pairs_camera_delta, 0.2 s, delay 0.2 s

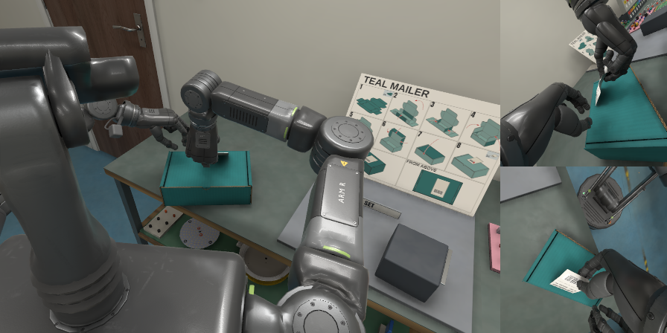R -103 -37 811, -5 8 100, -9 99 -8, 0, tips 15 41 124, 24 51 125, 6 52 125, -10 43 56, -22 42 51. L -204 -66 857, 33 63 70, -88 48 -2, 14, tips 15 -32 124, 23 -61 125, 7 -61 125, -10 -40 66, -21 -39 59. Base. Camera 1441, 3 -76 -65

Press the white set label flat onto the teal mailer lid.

R: position x=+0 y=+29 z=+4 thumb thumb_x=+0 thumb_y=+9 thumb_z=-3 index index_x=-1 index_y=-3 index_z=-1 middle middle_x=+0 middle_y=-4 middle_z=-2 ring ring_x=+0 ring_y=-1 ring_z=+0 little little_x=+0 little_y=+0 little_z=+1 | L: position x=+80 y=-5 z=+12 rotation rx=+0.8 ry=+2.7 rz=-0.2 grip=+1 thumb thumb_x=+0 thumb_y=+0 thumb_z=+0 index index_x=+0 index_y=+0 index_z=+0 middle middle_x=+0 middle_y=+0 middle_z=+0 ring ring_x=-1 ring_y=+0 ring_z=+0 little little_x=+0 little_y=+0 little_z=+0 | base forward=+0 left=+0 turn_left=+0.0
